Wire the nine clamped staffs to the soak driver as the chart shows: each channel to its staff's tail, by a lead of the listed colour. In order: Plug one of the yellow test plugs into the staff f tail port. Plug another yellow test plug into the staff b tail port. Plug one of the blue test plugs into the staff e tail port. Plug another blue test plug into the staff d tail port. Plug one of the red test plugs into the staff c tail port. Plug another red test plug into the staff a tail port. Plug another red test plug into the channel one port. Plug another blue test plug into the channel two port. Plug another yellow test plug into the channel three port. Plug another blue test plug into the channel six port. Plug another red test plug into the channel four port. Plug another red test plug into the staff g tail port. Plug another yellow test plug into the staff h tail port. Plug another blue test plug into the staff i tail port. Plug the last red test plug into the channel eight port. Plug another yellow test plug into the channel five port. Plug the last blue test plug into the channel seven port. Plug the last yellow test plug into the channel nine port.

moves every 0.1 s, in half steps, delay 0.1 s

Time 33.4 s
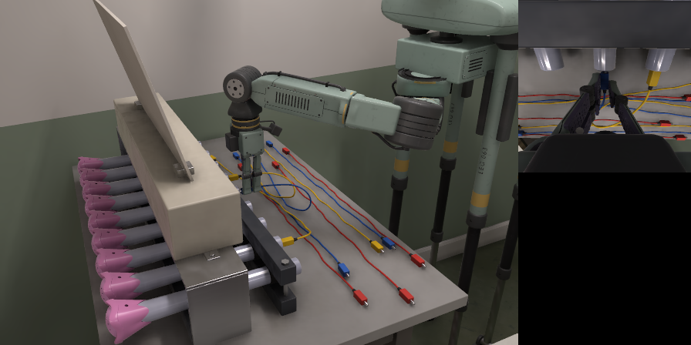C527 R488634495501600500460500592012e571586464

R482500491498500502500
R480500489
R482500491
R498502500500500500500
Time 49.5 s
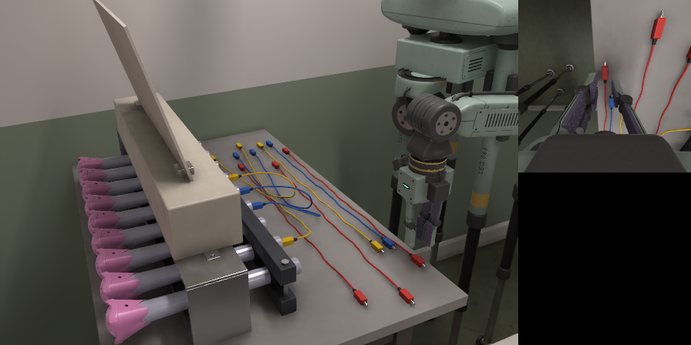C527 R573636439500600500408500461023e654587476

R498536500
R500538500
R500532500
R500524502
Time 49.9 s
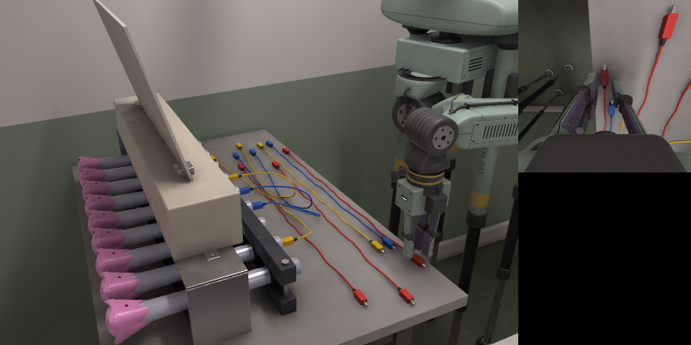C527 R572643439500600500408500460023e654590476

R500514500
hold
hold
R500500500500500500477
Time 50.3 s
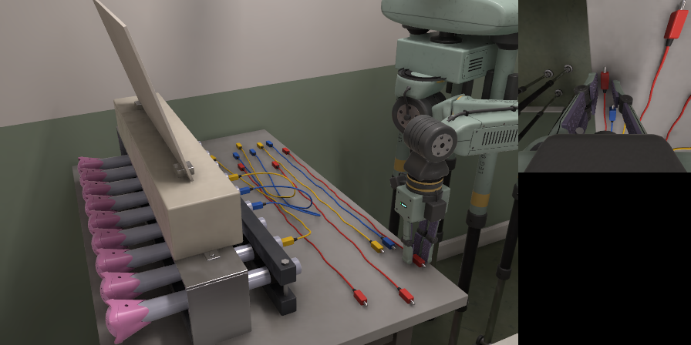C527 R572645439500600500408500460023e655591476

hold
hold
hold
hold
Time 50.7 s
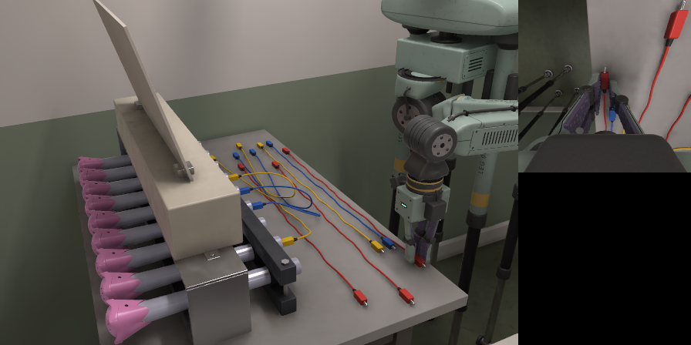C527 R572645439500600500408500460013e655591476

hold
hold
hold
R499476504
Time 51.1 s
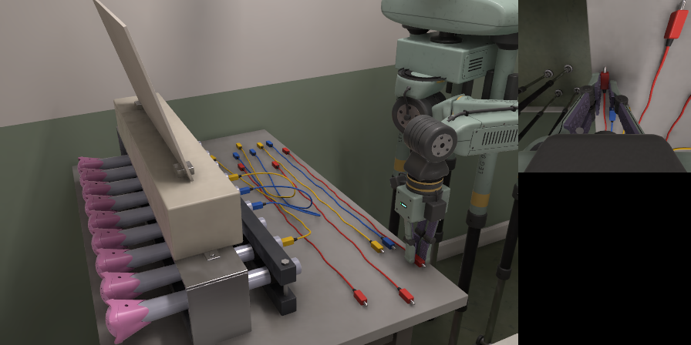C527 R572645439500600500408500460012e655591476

R495452509500504500500
R492440512500518500500e492470503
R486444513500530500500
R470452517500536500500
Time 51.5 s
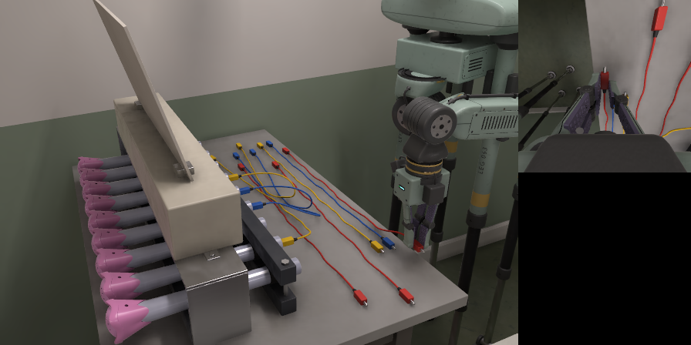C527 R571634441500600500404500471012e653586476

R459462521500538500500
R449474523502538500500
R445484521502538500500
R441490522500538500500e453492475
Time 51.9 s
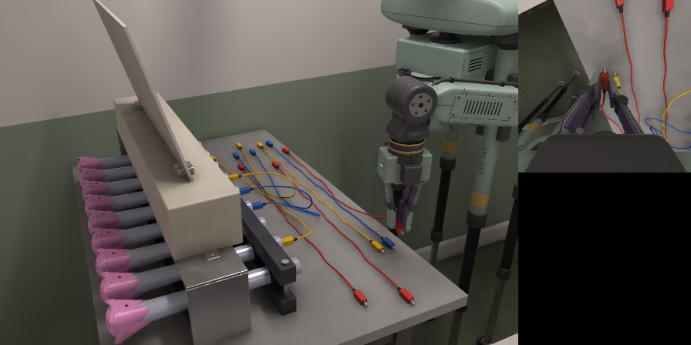C527 R561628446500600500400500498012e645585471

R439492522500538500500
R441494522500538500500
R441494522500538502500
R443494522500536502500
